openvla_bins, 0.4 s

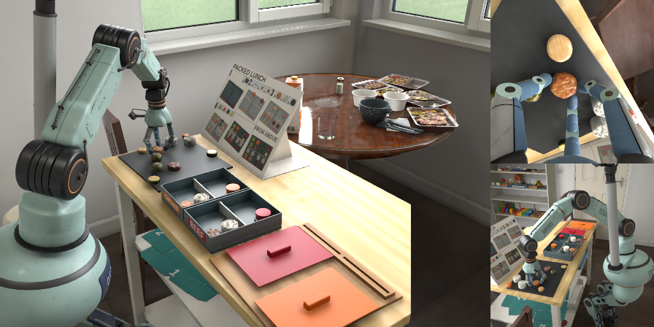R -301 -61 1725, 0 89 46, 56 -38 73, 35, tips 0 -44 147, 14 8 148, -14 8 148. Base. Camera 752, 0 -89 -45

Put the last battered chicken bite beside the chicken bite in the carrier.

128 128 128 128 128 128 29 128 131 128 124 125 127 132 126 126 128 128 128
